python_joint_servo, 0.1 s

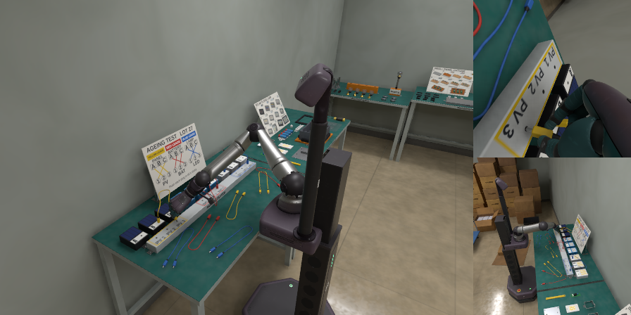R joints 30 69 64 104 -103 16 -10, 567 233 74, 52 0 -85, 0 100 0, 1, tips 17 35 124, 16 58 125, 7 45 65, -10 42 58, -22 41 52. Torso joints 687. Base. Camera -328 1086 1040, 47 -75 -47, -85 -53 0
arm.servo_j([0.516, 1.204, 1.122, 1.823, -1.793, 0.284, -0.178])
arm.gripper.move(0.001)
arm.move_thumb(0.017, 0.035, 0.124)
arm.move_index(0.016, 0.058, 0.125)
arm.move_middle(0.007, 0.045, 0.065)
arm.move_ring(-0.010, 0.042, 0.058)
arm.move_little(-0.022, 0.041, 0.052)
torso.move(0.687)
base.move(0.000, 0.000, 0.000)

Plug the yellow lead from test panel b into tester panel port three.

arm.servo_j([0.507, 1.190, 1.108, 1.805, -1.604, 0.276, -0.322])
arm.gripper.move(0.000)
arm.move_thumb(0.017, 0.041, 0.123)
arm.move_index(0.017, 0.052, 0.124)
